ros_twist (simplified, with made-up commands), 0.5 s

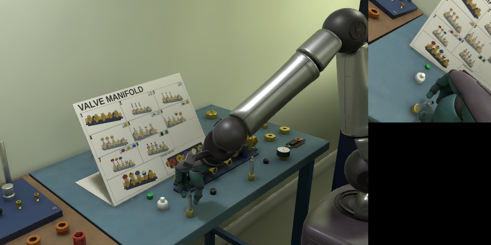R 385 307 59, 0 0 -100, 100 -1 0, 15, tips 15 26 124, 15 68 125, 6 43 74, -10 40 66, -21 39 60. Base. Camera -229 935 632, 65 -65 -38, -71 -70 -1

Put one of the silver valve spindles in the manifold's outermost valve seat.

twist: {linear: {x: 0.001, y: 0.001, z: -0.003}, angular: {x: 0.00, y: 0.00, z: 0.00}}
gripper: {position: 0.007}
thumb: {thumb_x: 0.000, thumb_y: 0.013, thumb_z: 0.000}
index: {index_x: 0.000, index_y: -0.009, index_z: 0.000}
middle: {middle_x: 0.000, middle_y: 0.000, middle_z: 0.000}
ring: {ring_x: 0.000, ring_y: 0.000, ring_z: 0.000}
little: {little_x: 0.000, little_y: 0.000, little_z: 0.000}
cmd_vel: {linear: {x: 0.000, y: 0.000}, angular: {z: 0.000}}
